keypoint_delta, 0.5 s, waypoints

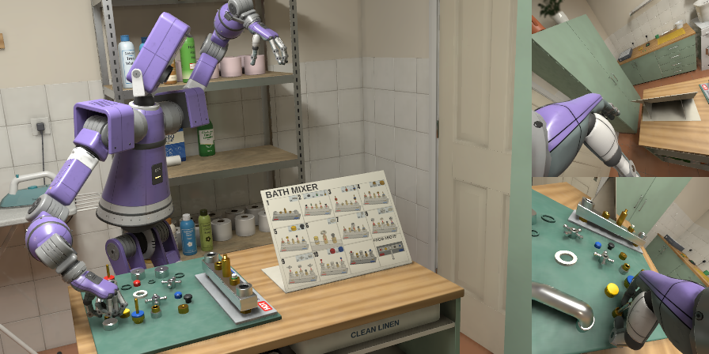R -456 683 1342, 0 100 0, 100 0 -10, 13, tips 17 27 107, 17 66 108, 7 44 74, -10 41 66. L -2 88 2011, 0 100 0, -84 0 55, 96, tips 15 12 123, 21 -106 124, 4 -106 125, -13 -107 122. Base. Camera 704, -2 24 97, 100 7 0

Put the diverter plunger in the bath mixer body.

R500502500509500499491500501t500505500i501491500m500500500r500500499 L500500500 B500500500
